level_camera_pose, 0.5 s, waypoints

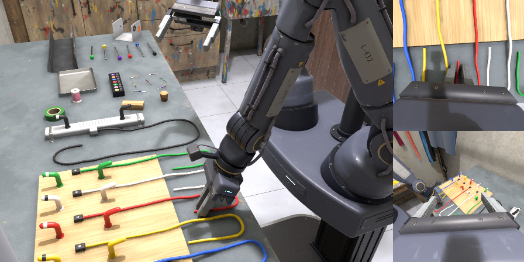R -31 327 833, -34 41 -84, -93 -4 36, 110. L 16 624 584, -40 92 -5, -14 0 99, 15. Camera 639, 0 58 82, 100 0 0
R492582458466541416407496536110 L504656396460592495486500599015

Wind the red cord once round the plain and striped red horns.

L504656396460592495486500599000
